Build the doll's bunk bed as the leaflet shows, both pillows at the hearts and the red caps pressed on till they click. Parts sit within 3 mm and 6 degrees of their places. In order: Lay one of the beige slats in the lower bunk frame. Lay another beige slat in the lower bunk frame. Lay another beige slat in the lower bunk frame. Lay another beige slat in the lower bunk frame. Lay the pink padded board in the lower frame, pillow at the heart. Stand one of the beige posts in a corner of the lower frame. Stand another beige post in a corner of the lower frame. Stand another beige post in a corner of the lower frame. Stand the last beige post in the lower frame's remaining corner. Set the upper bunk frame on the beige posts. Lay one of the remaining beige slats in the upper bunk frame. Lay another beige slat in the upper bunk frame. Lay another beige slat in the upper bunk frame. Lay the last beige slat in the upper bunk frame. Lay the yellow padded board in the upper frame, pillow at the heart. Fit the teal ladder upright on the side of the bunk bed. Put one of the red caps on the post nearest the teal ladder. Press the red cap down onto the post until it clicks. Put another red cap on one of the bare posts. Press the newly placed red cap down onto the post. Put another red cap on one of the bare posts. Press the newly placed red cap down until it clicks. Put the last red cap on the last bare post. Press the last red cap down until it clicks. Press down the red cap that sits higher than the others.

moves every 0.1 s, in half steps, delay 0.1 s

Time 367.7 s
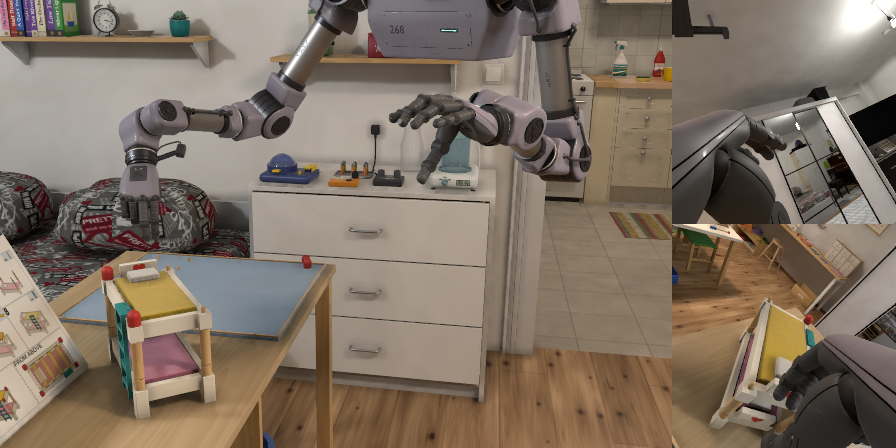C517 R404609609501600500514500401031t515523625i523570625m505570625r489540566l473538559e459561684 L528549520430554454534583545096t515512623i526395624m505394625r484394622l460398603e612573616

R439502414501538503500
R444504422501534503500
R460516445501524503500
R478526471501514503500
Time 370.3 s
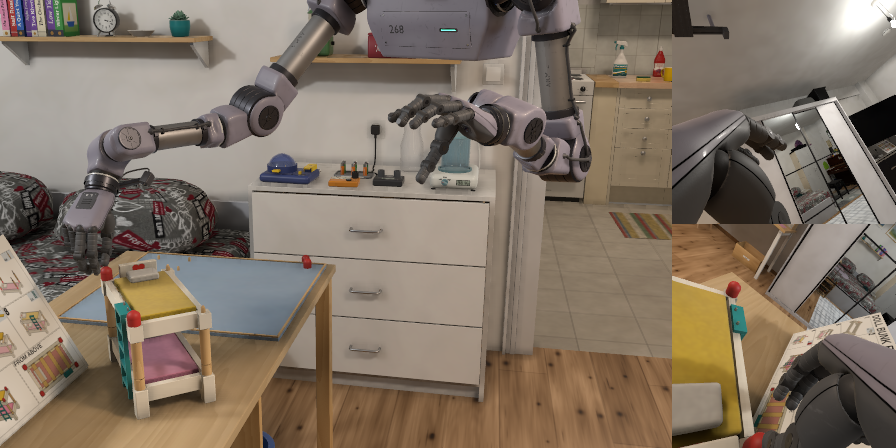C517 R387616581499600500480500402029t515526624i523570625m505570625r489540566l473538559e456554649 L528549520429554454534583545096t515512623i526395624m505394625r484394622l460398603e613573615

R517538514
R519542515t501496501
R519546515t501494502
Rt501492503
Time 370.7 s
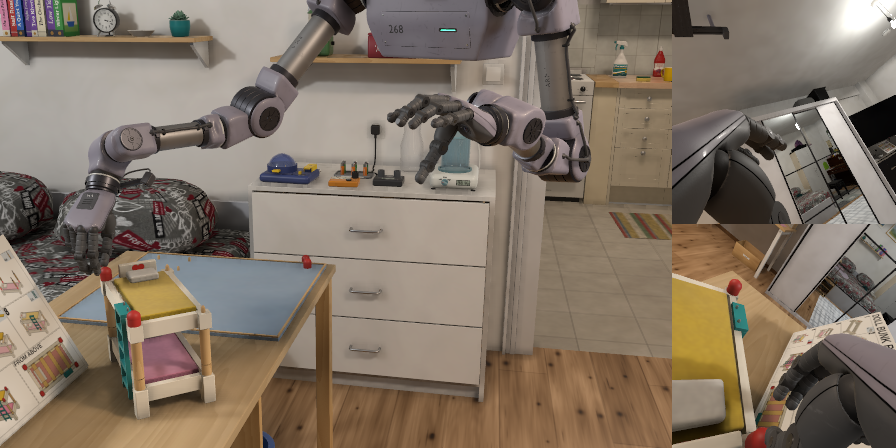C517 R387616582499600500480500402025t515530622i523570625m505570625r489540566l473538559e457554650 L527549520429554454534583545096t515512623i526395624m505394625r484394622l460398603e613572615

Rt501490504
R518536509t501488504
R514526504t501486504
R509518501t500485503
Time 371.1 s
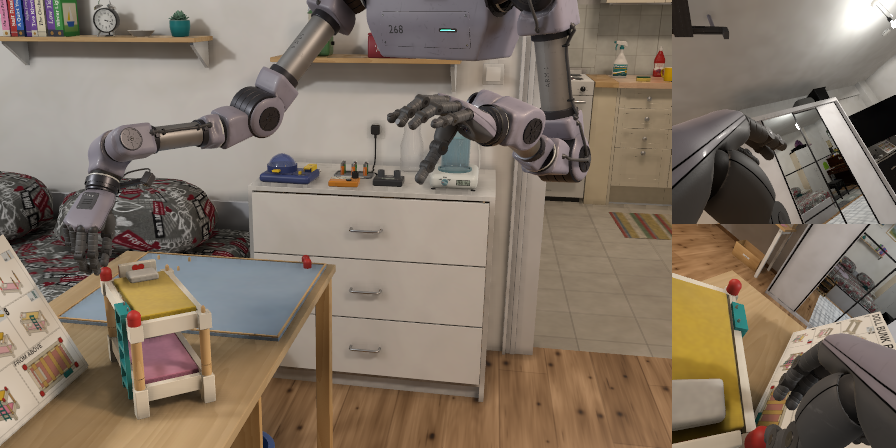C517 R387616582499600500480500402026t515529623i523570625m505570625r489540566l473538559e457554649 L527549520429554454534583545096t515512623i526395624m505394625r484394622l460398603e613573615

R506510499t500488502
R504502498t500491501
R501492498t500495501
hold
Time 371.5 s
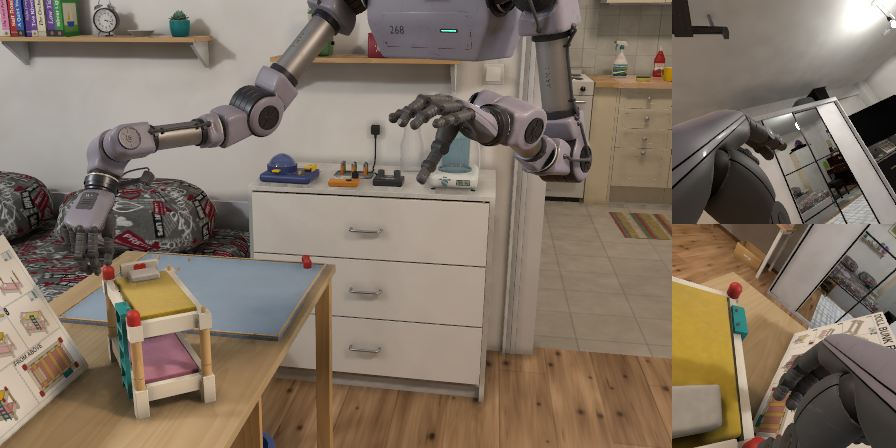C517 R388615581500600500480501402039t515515626i523570625m505570625r489540566l473538559e456553648 L528549520429554454534583545096t515512623i526395624m505394625r484394622l460398603e612573615

Rt500506499
R500500500t500508498
hold
Rt499504499
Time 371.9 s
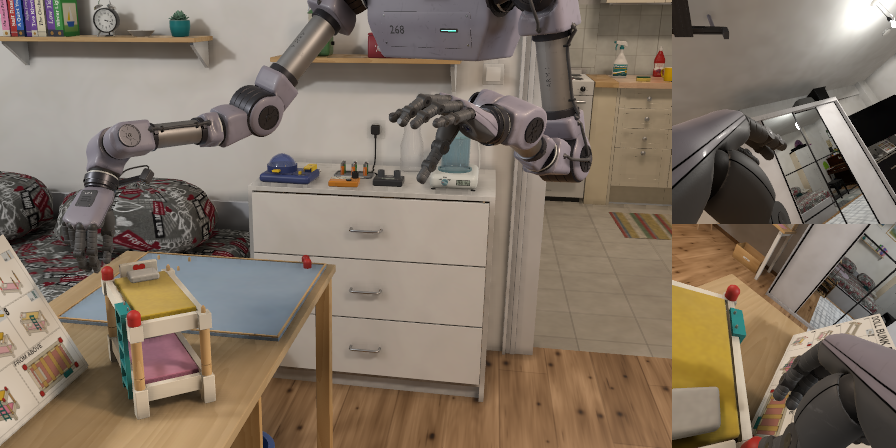C517 R387615580500600500480500402033t516521625i523570625m505570625r489540566l473538559e456553648 L528549520429554454534583545096t515512623i526395624m505394625r484394622l460398603e612573615

hold
R504492508500498500500
R514476519500492500500
R528474540500482500500
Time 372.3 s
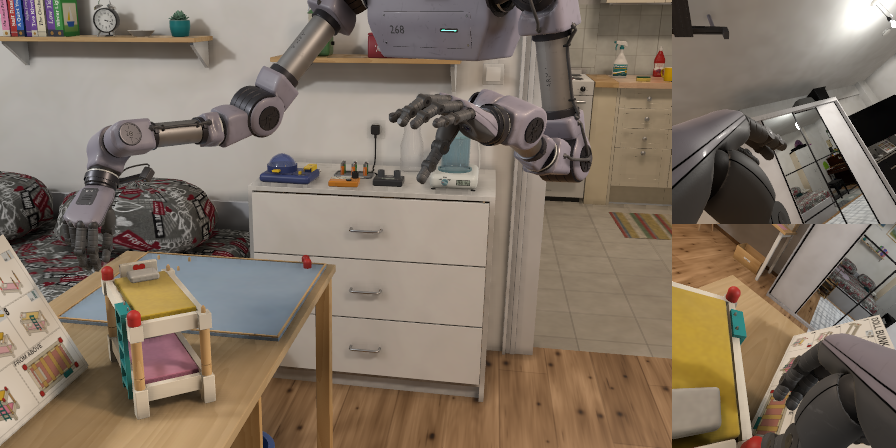C517 R388613581500600500481500402031t515524624i523570625m505570625r489540566l473538559e456554649 L528549520429554454534583545096t515512623i526395624m505394625r484394622l460398603e613573615

R547486567500472500500
R561498586501466498500
R565502594501462498500
R563500593499460497500
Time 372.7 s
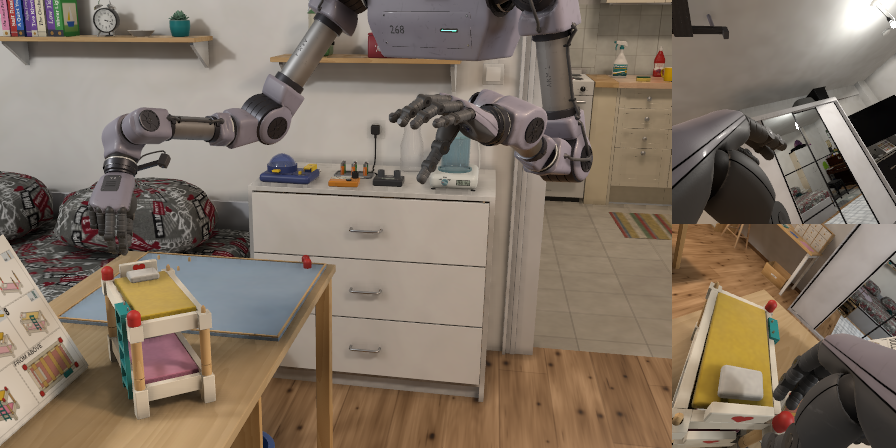C517 R397610595499600500501500400031t515524624i523570625m505570625r489540566l473538559e459560665 L528549520429554454534582545096t515512623i526395624m505394625r484394622l460398603e613573615

R565500594499460497500
R563502593499462497500
R563504593501460498500
R565504594501460498500
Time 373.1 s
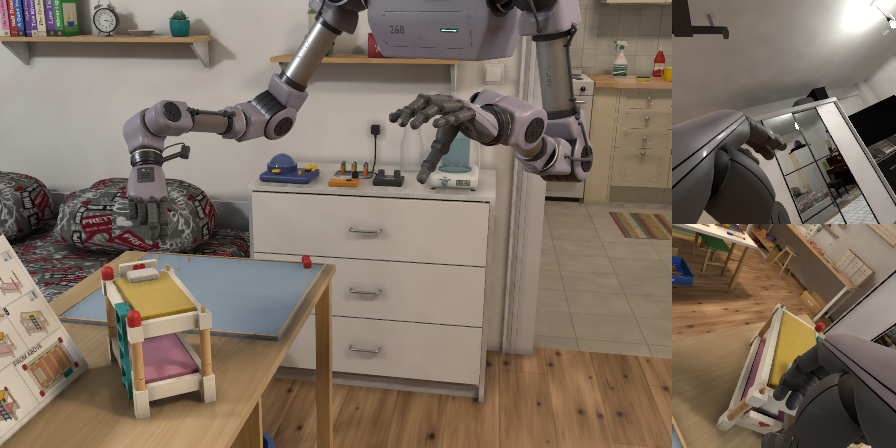C517 R412610617499600500532500405031t515524624i523570625m505570625r489540566l473538559e461560694 L528549520429554455534583545096t515512623i526395624m505394625r484394622l460398603e613573615

R562506591499462497500
R562512591499462497500
R562516591499462497500
R561518589501462498500
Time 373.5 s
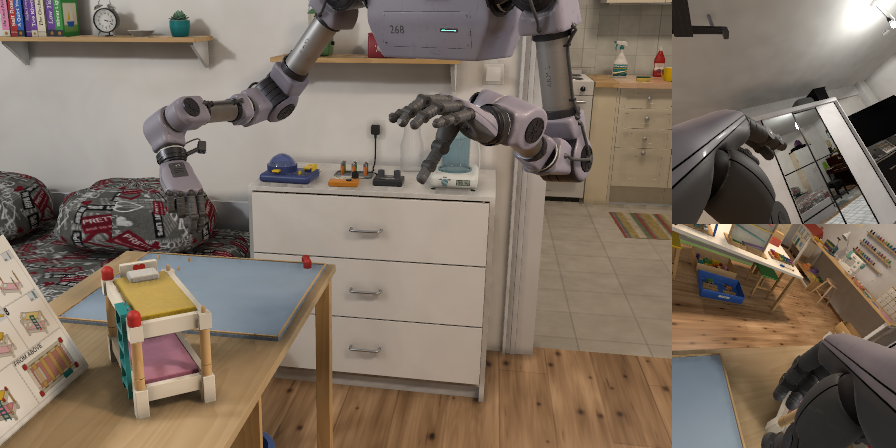C517 R423612633499600500553500416031t515524624i523570625m505570625r489540566l473538559e461554710 L528549520429554455534583545096t515512623i526395624m505394625r484394622l460398603e613573615

R561520589501462498500
R561524589501464498500
R559528585499466497500
R557532584499464497500
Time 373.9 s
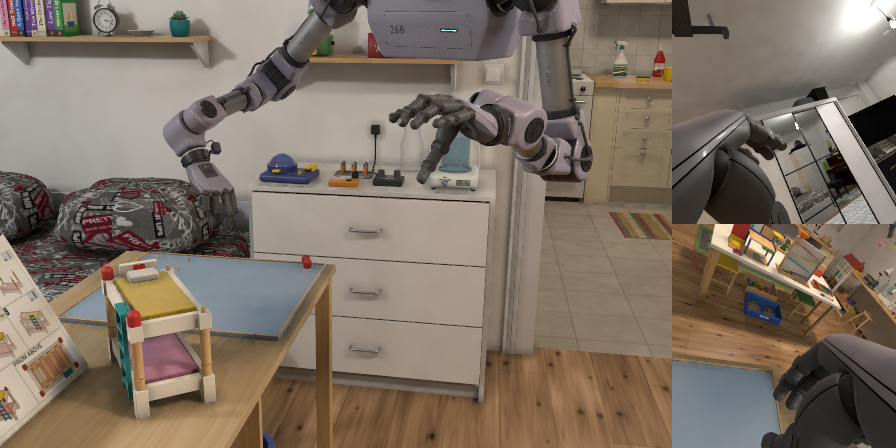C517 R435616652499600500573501432031t515524624i523570625m505570625r489540566l473538559e461543725 L528549520429554454534583545096t515512623i526395624m505394625r484394622l460398603e613573615

R556534583500466500500
R556538583500466500500
R555542580501466498500
R553544576501468498500
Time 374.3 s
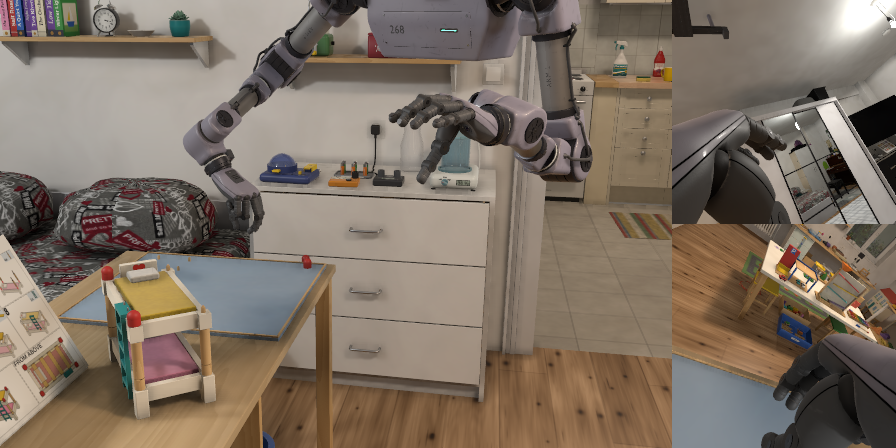C517 R448625670500600499589500455031t515524624i523570625m505570625r489540566l473538559e465536735 L528549520429554454534583545096t515512623i526395624m505394625r484394622l460398603e613573615

R553546576501468498500
R551546575500470500500
R552548573500468500500
R552548573502470501500
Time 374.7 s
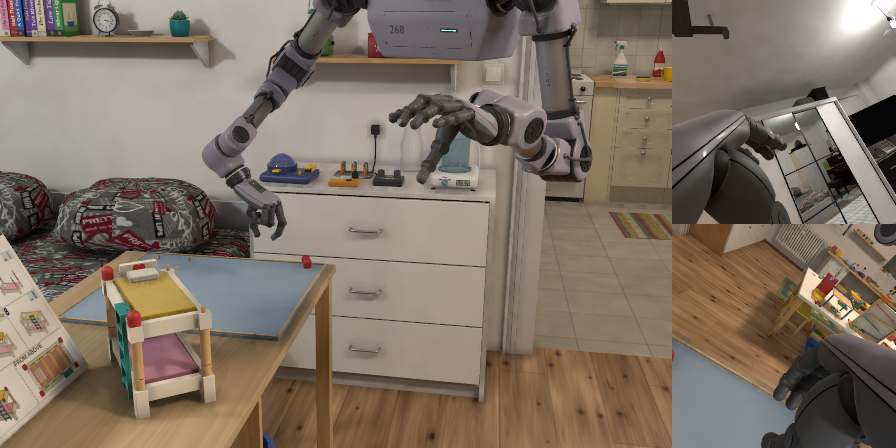C517 R459635686500600499597500476031t515524624i523570625m505570625r489540566l473538559e474538739 L528549520429554454534583545096t515512623i526395624m505394625r484394622l460398603e613573615

R551548572502470501500
R549546574502470501500
R551546575501468498500
R551548575501468498500
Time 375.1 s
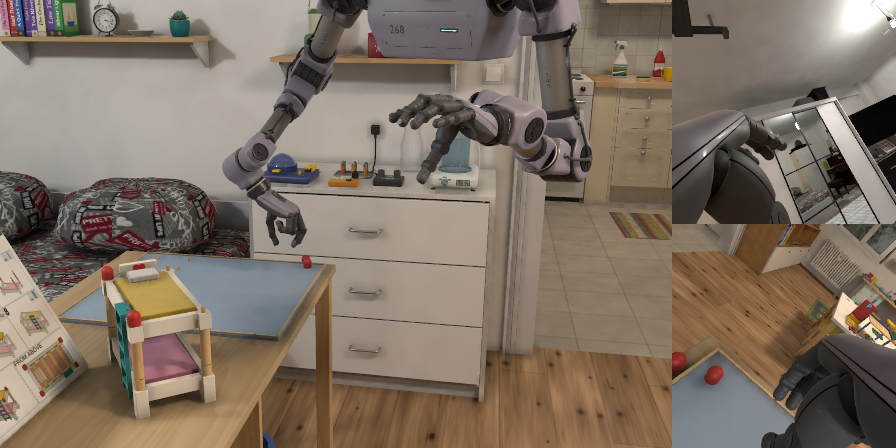C517 R469645702500600499600500498031t515524624i523570625m505570625r489540566l473538559e485542741 L528549520429554454534583545096t515512623i526395624m505394625r484394622l460398603e613573615

R550546569502470501500
R544540560502474501500
R536532550502480501500
R521520533500486500500
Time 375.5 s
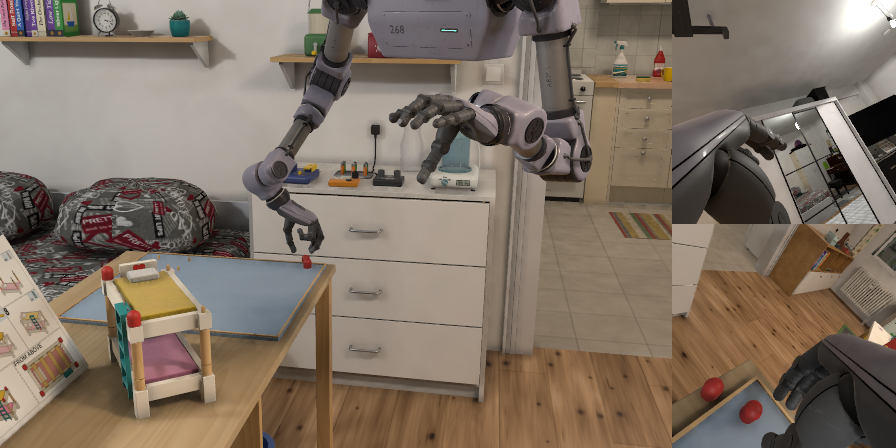C517 R477652714501600500599499515031t515524624i523570625m505570625r489540566l473538559e494545741 L528549520429554454534583545096t515512623i526395624m505394625r484394622l460398603e613573615

R510508514
hold
hold
hold
hold
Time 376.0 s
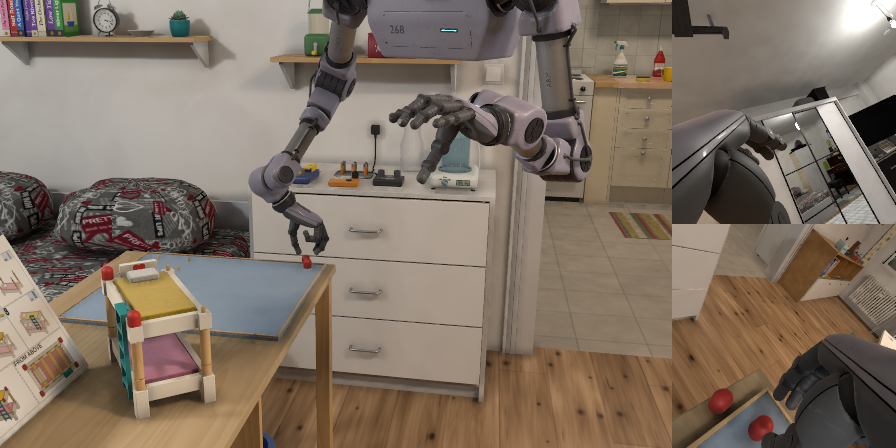C517 R479654717500600500598500519031t515524624i523570625m505570625r489540566l473538559e498546740 L528549520429554454534583545096t515512623i526395624m505394625r484394622l460398603e613573615

hold
R498500499
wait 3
R499518502502500501500
R499536502
R501540498
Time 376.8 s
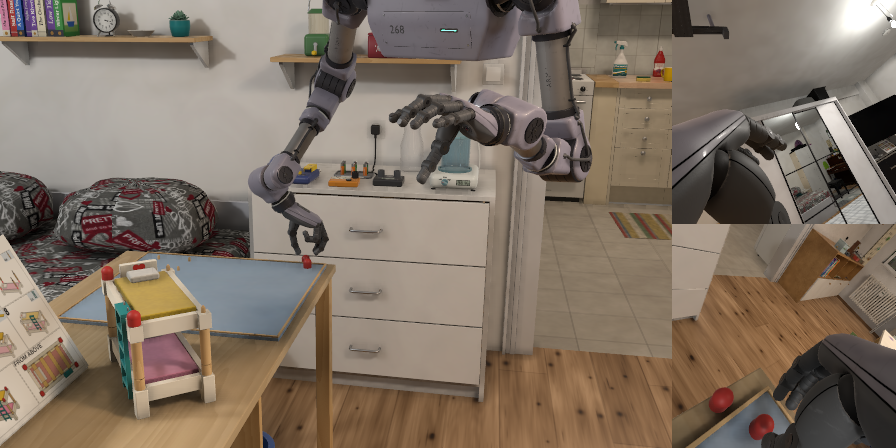C517 R479656717500600500598500519031t515524624i523570625m505570625r489540566l473538559e499549737 L528549520429554454534583545096t515512623i526395624m505394625r484394622l460398603e612573615

R501532498
R499518502
hold
hold
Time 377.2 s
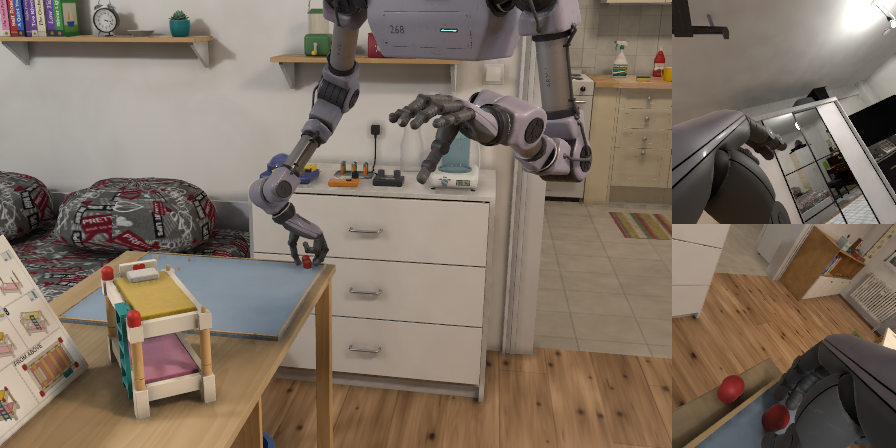C517 R479662717500600500598500519031t515524624i523570625m505570625r489540566l473538559e500553734 L528549520429554454534583545096t515512623i526395624m505394625r484394622l460398603e612573615

hold
Rt500503500i500497500m500496500
Rt500504500i500496500m500495500
Rt500504500i500496500m500495500
Rt500504500i500496500m500495500
